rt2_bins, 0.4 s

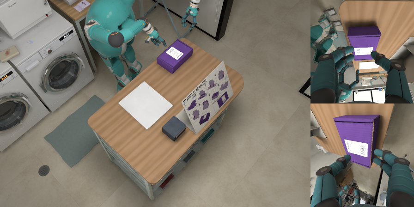R 417 20 1049, 47 21 -85, -88 16 -45, 55, tips 0 -36 146, 12 36 147, -12 35 147. L 514 233 1091, 0 -45 -89, 97 -21 11, 40, tips 0 29 145, 12 -28 146, -12 -27 147. Base. Camera 1143 -1110 2575, -29 39 -87, 84 53 -4

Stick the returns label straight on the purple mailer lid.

0 126 55 156 148 161 134 144 128 128 128 128 128 128 128 128 128 128 128 128 128 128 128 174 128 128 128 128 128 128 128 128 128 128 128 128
